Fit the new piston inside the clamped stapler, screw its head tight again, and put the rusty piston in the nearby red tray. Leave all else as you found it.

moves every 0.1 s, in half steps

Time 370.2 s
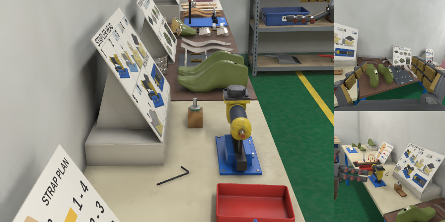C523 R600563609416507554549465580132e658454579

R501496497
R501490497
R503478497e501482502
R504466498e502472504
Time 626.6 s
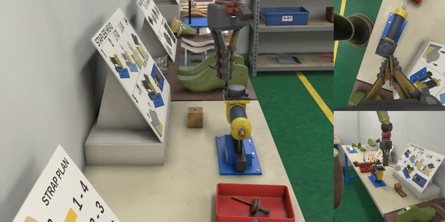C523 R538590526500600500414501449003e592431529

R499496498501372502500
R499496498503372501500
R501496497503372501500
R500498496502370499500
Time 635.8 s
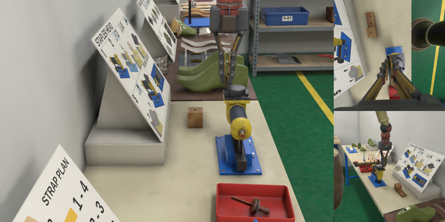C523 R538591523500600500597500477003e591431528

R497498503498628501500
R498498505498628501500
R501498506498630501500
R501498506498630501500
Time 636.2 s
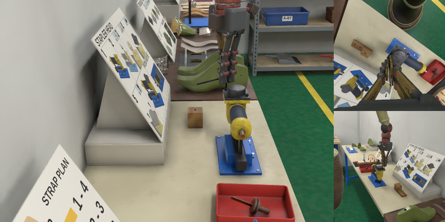C523 R537591524500600500544500410003e591432528

R501498508498628501500
R503498507497628499500
R503498507497628499500
R505498506497628499500
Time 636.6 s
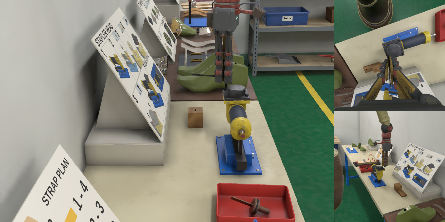C523 R537591525500600500459500409003e591432528

R507498506498628501500
R507498506498630501500
R508498503498630501500
R508498503497628499500
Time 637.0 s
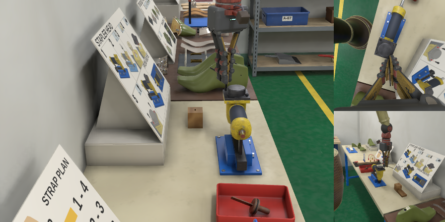C523 R538591526500600501403500475003e591432529

R507498501497628499500
R508498499497628499500
R508498499498628501500
R507498497498628501500
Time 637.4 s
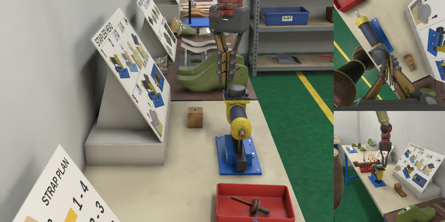C523 R539591526500600500419500558003e592431529

R505498498498628501500
R505496496497620499500
R504492498497580499500
R503488501498526501500
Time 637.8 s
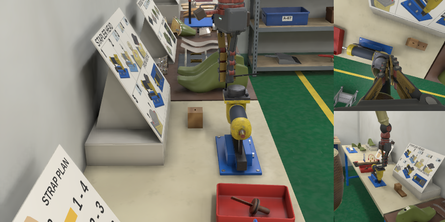C523 R539591525501600500473500596003e592431528

R502488504500458500500
R500490504501406502500
R498496505502378499500
R496498506502372499500
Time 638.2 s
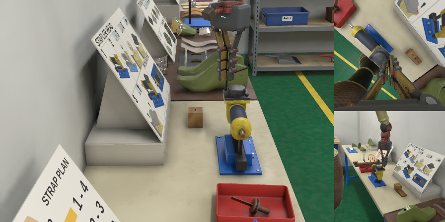C523 R539590526501600500422500562003e593431529

R495498504502372499500
R495496504500372500500
R496496502500372500500
R498496501501370502500
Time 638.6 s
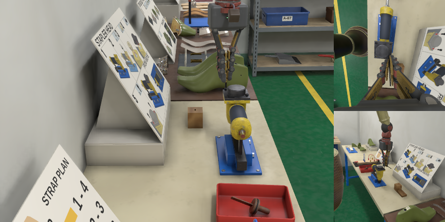C523 R538590526501600500402501479003e592431529

R499496498503370501500
R499496498503370501500
R499496498502372499500
R499498498502372499500
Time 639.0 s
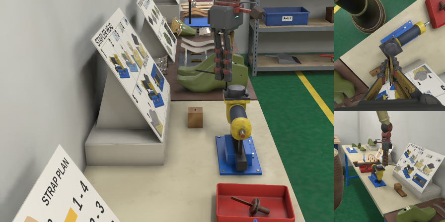C523 R537590525500600500454500411003e592431528

R501498497502372499500
R503498497502370499500
R503496497501370502500
R505496496501372502500
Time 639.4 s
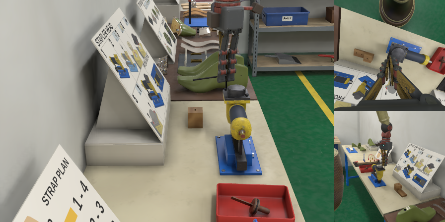C523 R537590524500600500541500409003e592431528

R505496498503372501500
R506496499502372499500
R506496499502370499500
R507498501502370499500
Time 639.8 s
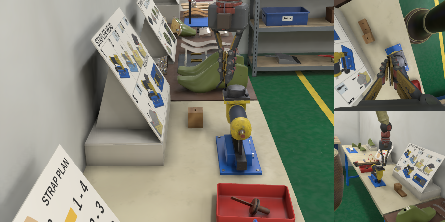C523 R538590523500600500596500474003e592431528

R507498501503372501500
R508496503501372502500
R508496503500372500500
R506496504502378499500
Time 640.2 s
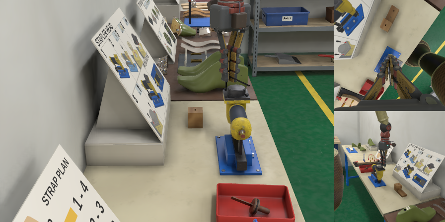C523 R539590524500600500582500557003e593430528

R504498505502420499500
R503496503500466500500
hold
R503496501
hold
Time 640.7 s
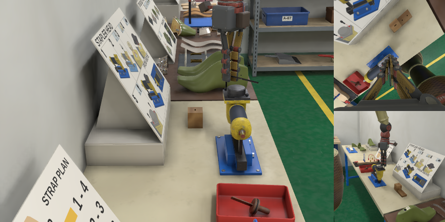C523 R539590524500600500565500576003e593430528

R501500502
R501506502
R503508501
hold
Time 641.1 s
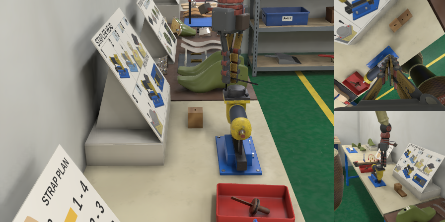C523 R539591524501600500565500576003e592431528

hold
hold
R501498502498548501500
R498496501498598501500
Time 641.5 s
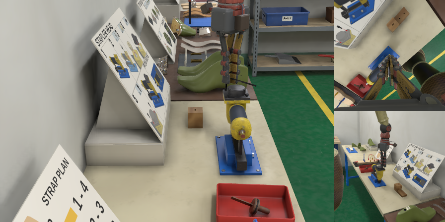C523 R539591524500600499579500561003e592431528

R498496501498626501500
R498496501498628501500
R496496502498628501500
R497496503497628499500
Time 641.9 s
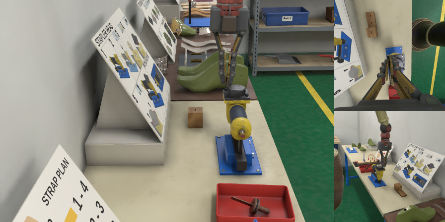C523 R538591523500600500598500478003e592432528

R497496503497628499500
R498498505498630501500
R501498506498630501500
R501498506498628501500
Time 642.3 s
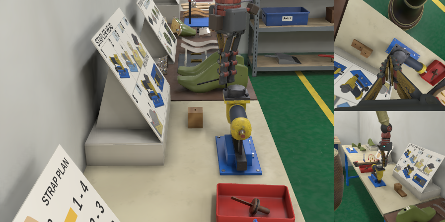C523 R537591524499600500545500411003e591432528

R501498508497628499500
R503498507497628499500
R505498506498630501500
R505498506498630501500
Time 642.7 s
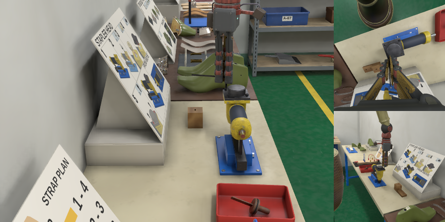C523 R537591525499600501459500409003e591432528

R507498506497630499500
R507498506497628499500
R508498503497628499500
R508498503498628501500
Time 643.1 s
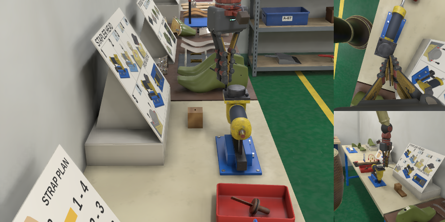C523 R538591526500600500403500474003e591432529

R509498500498630501500
R509498500497630499500
R506498499497628499500
R506498499497628499500
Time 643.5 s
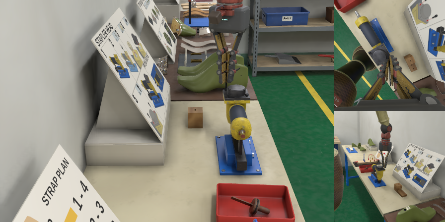C523 R539591526501600500419500558003e592432529

R505498498498628501500
R505496498498620501500
R504492498498580501500
R503488501498526501500
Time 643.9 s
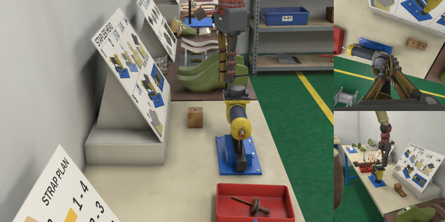C523 R539591525501600500474500596003e592431529

R502488504500458500500
R500492504500406500500
R498496505502378499500
R496496506503372501500
